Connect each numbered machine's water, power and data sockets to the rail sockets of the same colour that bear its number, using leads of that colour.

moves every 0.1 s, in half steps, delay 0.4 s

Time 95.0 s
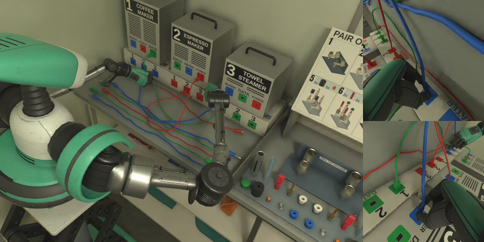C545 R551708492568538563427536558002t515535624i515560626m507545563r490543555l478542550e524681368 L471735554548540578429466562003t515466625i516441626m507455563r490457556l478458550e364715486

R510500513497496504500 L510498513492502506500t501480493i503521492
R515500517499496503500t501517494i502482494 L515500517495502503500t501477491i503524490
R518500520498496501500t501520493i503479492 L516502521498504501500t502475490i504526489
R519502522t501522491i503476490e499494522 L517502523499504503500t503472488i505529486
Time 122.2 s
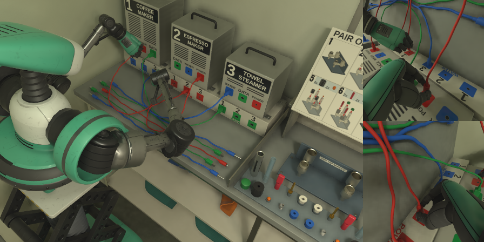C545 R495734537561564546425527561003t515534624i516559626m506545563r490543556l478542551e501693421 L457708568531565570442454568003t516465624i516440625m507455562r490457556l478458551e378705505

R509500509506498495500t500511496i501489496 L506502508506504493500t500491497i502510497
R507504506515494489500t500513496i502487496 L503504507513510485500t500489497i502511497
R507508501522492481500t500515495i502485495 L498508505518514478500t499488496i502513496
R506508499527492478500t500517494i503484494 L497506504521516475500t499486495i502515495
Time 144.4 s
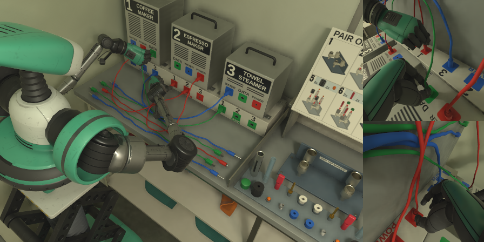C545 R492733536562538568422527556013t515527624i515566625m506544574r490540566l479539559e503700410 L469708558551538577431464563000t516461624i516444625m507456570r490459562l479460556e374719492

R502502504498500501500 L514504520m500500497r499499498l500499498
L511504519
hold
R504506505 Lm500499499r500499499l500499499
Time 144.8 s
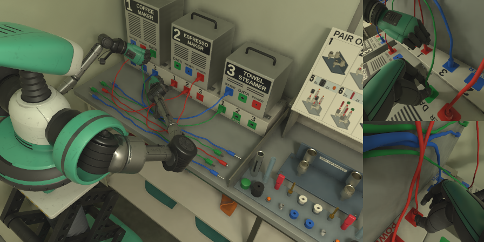C545 R492733535562537569422527556013t515527624i515566625m506544574r490540566l479539559e503700410 L469708558551538577431465563000t517460624i519444626m507456566r491459559l479460553e374719493

hold
L509504518
L503502505
L495500494
L496498491
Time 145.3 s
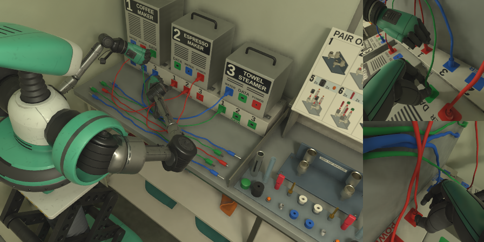C545 R492733535562538568422527556013t515527624i515566625m506544574r490540566l479539559e503700410 L469708559551538577431465564000t518460624i519444626m507455563r490458557l478459551e374718493

L497498493t500486495i500515494r500499499
Lt500488496i500513495
Lt501486495i501515494
Li502516494
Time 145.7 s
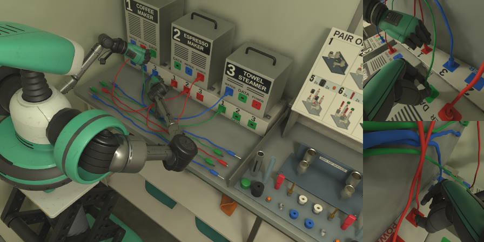C545 R493734536562538568422527556013t515527624i515566625m506544574r490540566l479539559e503700410 L469708558551538577431464563000t516460624i519444626m507455563r490458556l478458551e374719493

Lt501492496i501510496m500500502r500501502l500501501
Lt500503499i499499499m500501505r500502506l501502505
Lt500511500i498491500m500503508r500503507l501503506
Lt500512501i498490500m500501508r500501507l501501507
hold
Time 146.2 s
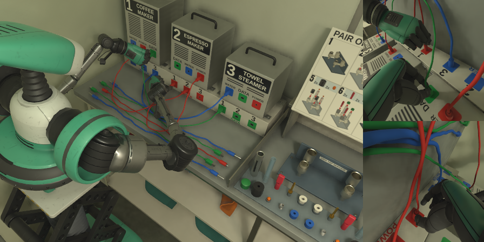C545 R493734536562538568422527556013t515527624i515566625m506544574r490540566l479539559e503700410 L469708558551538577431464563000t515460624i517444626m507455563r490457556l478458550e373719493

Lm500499503r500500502
Lt500501500i500499500r500500502l500500501
Lr500500501
R496498497 L498498496
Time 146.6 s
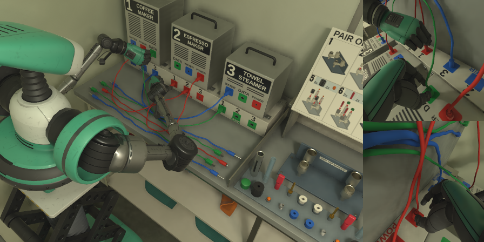C545 R493733536562538568422527556013t515527624i515566625m506544574r490540566l479539559e503700410 L469707557551538577431464563007t515469624i516437625m507457571r490460563l479461557e373719492

R492494493 L494494492
R486488484 L489488485
R480480476 L483482477e493510490
R474470468 L478472468
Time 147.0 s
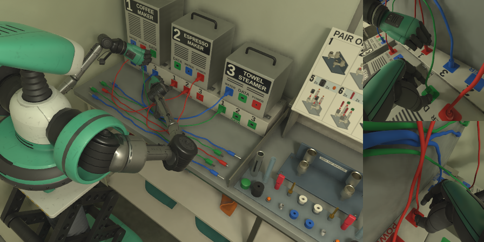C545 R493734536562538568422527556013t515527624i515566625m506544574r490540566l479539559e503700410 L469708558551538577431464563013t515473625i515433625m507456574r490460566l479461559e373719492

R470462463 L476464463499498498500
R468452455501506502500 L471462463499492498500
R466446447499510503500 L469468462497484499500
R466438437497518504500 L468476464495476498500
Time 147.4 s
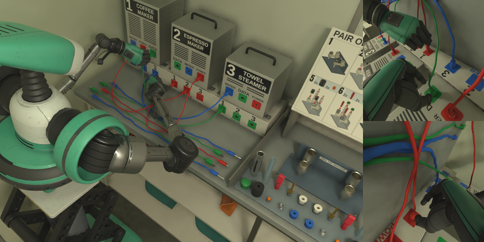C545 R490731533562538568422527556013t515527624i515566625m506544574r490540566l479539559e504700408 L467705555551538577431464563013t515473624i515433625m507456574r490460566l479461559e372720492

R471436430497522504500 L469480466493470499500
R491442429497526504500 L469486471490466498500e508514474
R514450431495526504500 L467488476492464497500e510514475
R543462436495526504500 L465498488492464497500e508512479
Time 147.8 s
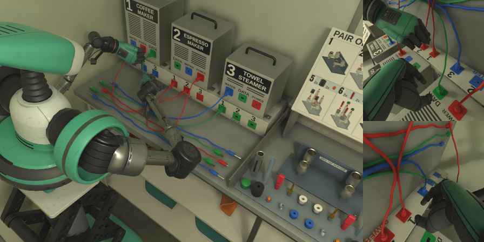C545 R484722524564539566423526559013t515527624i515566625m506544574r490540566l479539559e506701404 L461699547547538579427466560013t515473624i515433625m507456574r490460566l479461559e369722490

R567474440495526504500 L464504499493464499500e504510485
R581480442498526505500 L463508511493464499500e502506486
R584482443498526505500 L463512515493466499500e499504489
R585482440495526504500 L464512517493466499500e489500501
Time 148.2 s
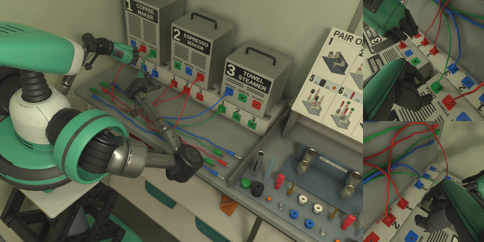C545 R482710509573542554433525570013t515527624i515566625m506544574r490540566l479539559e508700400 L453695542529542586415470543013t515473624i515433625m507456574r490460566l479461559e370725485

R585482440495526504500 L466512516493468499500e482496513
R584482443497526504500 L474508515495476498500e485496511
R584484443497526504500 L483506510496484500500
R580482445497526504500
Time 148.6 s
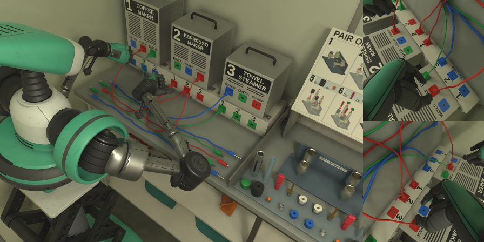C545 R497706497579546540445524580013t515527624i515566625m506544574r490540566l479539559e512697389 L445697543508547588406473523013t515473624i515433625m507456574r490460566l479461559e370726482

R575482447495524504500 L498500501500498500500
R556488460497518504500
R538492473499512503500
R518496487
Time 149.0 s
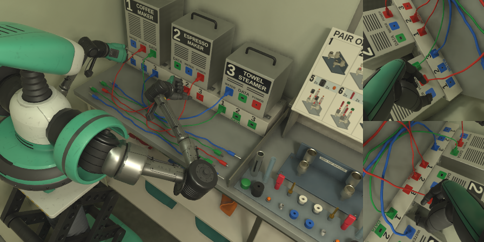C545 R514702484584549524460525588013t515527624i515566625m506544574r490540566l479539559e516691377 L439700546493551586403475507013t515473624i515433625m507456574r490460566l479461559e368726484

hold
hold
hold
hold
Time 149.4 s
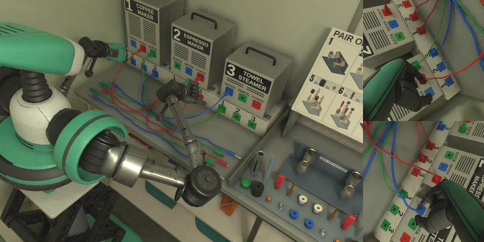C545 R527700475585551513471525592013t515527624i515566625m506544574r490540566l479539559e517687370 L438700546492551586403475506013t515473624i515433625m507456574r490460566l479461559e368726483

hold
R501500502
hold
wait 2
B499498500
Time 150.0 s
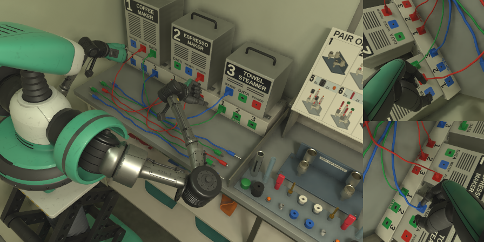C545 R528700474585551512472525593013t515527624i515566625m506544574r490540566l479539559e517687370 L438700546492551586403475506013t515473624i515433625m507456574r490460566l479461559e368726483

B495490500
R502500499 B490479500
L503496492 B486469500
B483463500
B481460500
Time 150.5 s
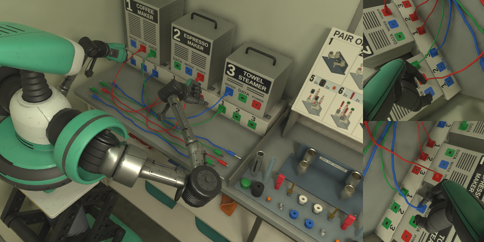C545 R528700475585551512472525593013t515527624i515566625m506544574r490540566l479539559e517687370 L438700546492551586403475506013t515473624i515433625m507456574r490460566l479461559e368726483

B481460500
B484465500
B487472500
B492482500
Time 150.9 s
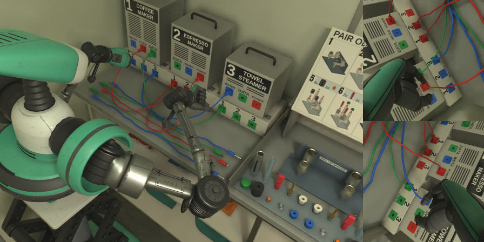C545 R533700464585551512472525593013t515527624i515566625m506544574r490540566l479539559e523687359 L444700535492551586403475506013t515473624i515433625m507456574r490460566l479461559e373726472

hold
hold
hold
hold
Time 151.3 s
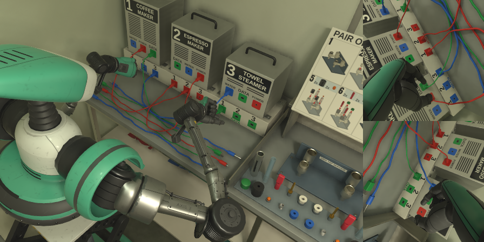C545 R541700448585552512472525593013t515527624i515566625m506544574r490540566l479539559e530687344 L451699520492551586403475506013t515473624i515433625m507456574r490460566l479461559e381726458

hold
hold
hold
hold
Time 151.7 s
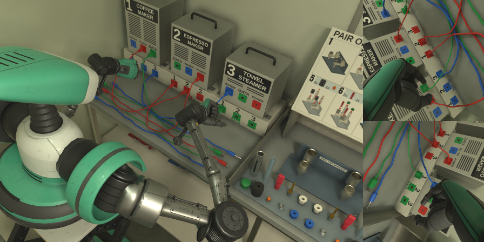C545 R541700448585551512472525593013t515527624i515566625m506544574r490540566l479539559e531687342 L452700519492551586403475506013t515473624i515433625m507456574r490460566l479461559e382726456

hold
hold
L500500500
R502506499503504501500 L494504505499494498500
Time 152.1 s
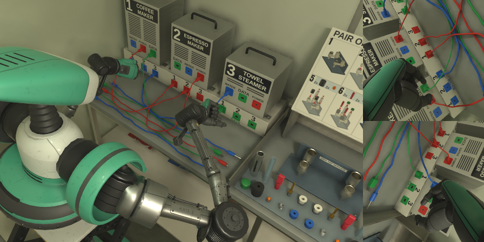C545 R542700447585551512472525593013t515527624i515566625m506544574r490540566l479539559e531687342 L452700518492551586403475506013t515473624i515433625m507456574r490460566l479461559e382726456

R500514500504510503500 L483510515500488496500
R501528502506520504500 L469520528499478494500
R502540504508526503500 L458528537500470491500
R504548503511532504500 L452532544499466489500
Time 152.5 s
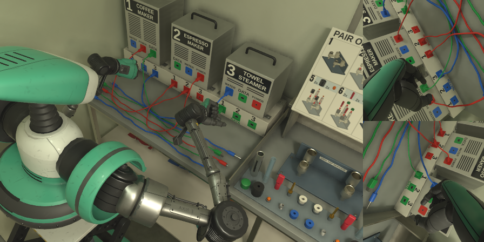C545 R542700447585551512472525593013t515527624i515566625m506544574r490540566l479539559e531687342 L452700519492551586403475506013t515473624i515433625m507456574r490460566l479461559e382726456

R505548502513534505500 L449534546499464487500
R505550502513534505500 L449534546499462487500
R505550502511534504500 L450534548499462489500
R505550502511534504500 L450534548499462489500
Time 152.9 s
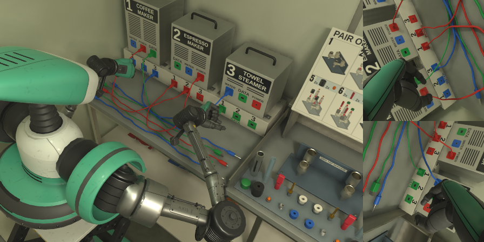C545 R542705447585553504483521596013t515527624i515566625m506544574r490540566l479539559e529690345 L446703524482552584403479492013t515473624i515433625m507456574r490460566l479461559e379727454

R504550503511534506500 L448534549499462489500
R504550503511532506500 L448534549501462488500e489500501
R502550504511532506500 L449534546501464488500e486496509
R501548502511532504500 L455540541499464489500
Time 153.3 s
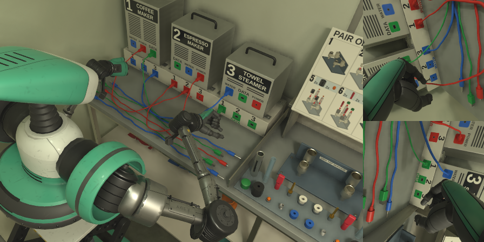C545 R543716447582556488506512599013t515527624i515566625m506544574r490540566l479539559e526698350 L435711533466555576406487467013t515473624i515433625m507456574r490460566l479461559e377729450

R501546502511528504500 L465548534499464489500
R503538501508520503500 L481558520499466489500e512504492
R503528501504512500500 L494564510500472491500e497500499
R500514500 L499554503502482495500e491500500
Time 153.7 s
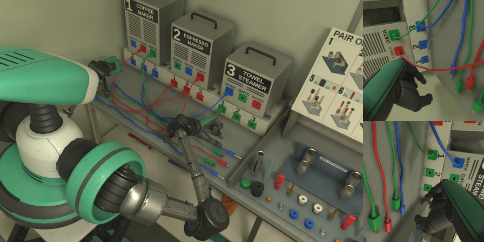C545 R544727447575561475529505596013t515527624i515566625m506544574r490540566l479539559e522705355 L424718543451559564418494443013t515473624i515433625m507456574r490460566l479461559e376729450

R498504501500500500500 L500538500501490497500
L499520498
hold
hold
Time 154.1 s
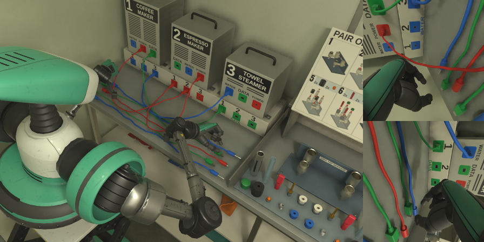C545 R544735447569564467543500590013t515527624i515566625m506544574r490540566l479539559e518709359 L419730547442564551433499426013t515473624i515433625m507456574r490460566l479461559e377730449

hold
R496506497500502500500 L496506506
R494514496 L493514512
R495520498500502500500 L493522512
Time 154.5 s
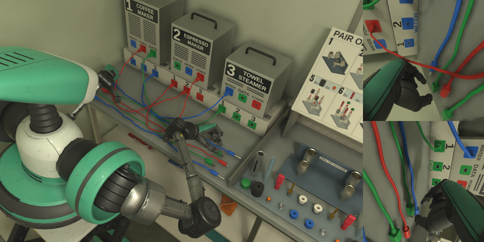C545 R544735447569564467543500590013t515527624i515566625m506544574r490540566l479539559e518709359 L419735547441564549437500423013t515473624i515433625m507456574r490460566l479461559e376730448

R497522499 L496524506
R499520498 L498522501
R500516500 L500520500
R500510500
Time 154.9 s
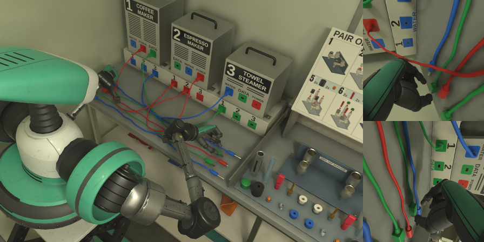C545 R543737447569564466544500590013t515527624i515566625m506544574r490540566l479539559e517710359 L418737549441564549437500423013t515473624i515433625m507456574r490460566l479461559e376730448

L500504500
Ri500500501
hold
hold
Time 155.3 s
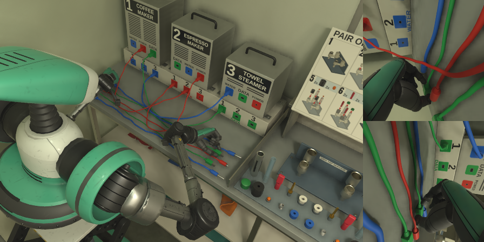C545 R543741447569564466545500590013t515527624i515566625m506544574r490540566l479539559e516711358 L418742549441564549437500423013t515473624i515434625m507456574r490460566l479461559e375730448

Rt500504500i500495500 Lt500495500i500504500
Ri501493499 Li500505500
Rt500504500i501493499 Lt500495500
Rt500503500i501493499 Lt501495500i501506500
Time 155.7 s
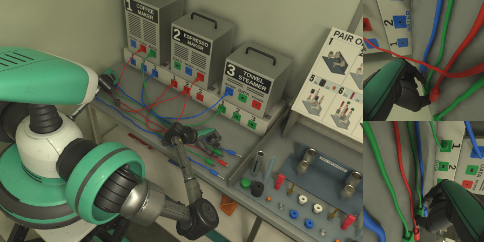C545 R543741447569564466545499590013t515527624i515567626m506544574r490540566l479539559e516711358 L418742549441564549436500423013t515473624i515433625m507456574r490460566l479461559e375730448

Rt500503500 Lt501495500i501506500
Rt500504500i500495500 Lt500495500i501507500
Rt501504499i501495499 Lt501498499i501505499
Rt501511497i502489496m500500497r500500498l500500498 Lt501489497i502513496m500500499r500500499l500500499
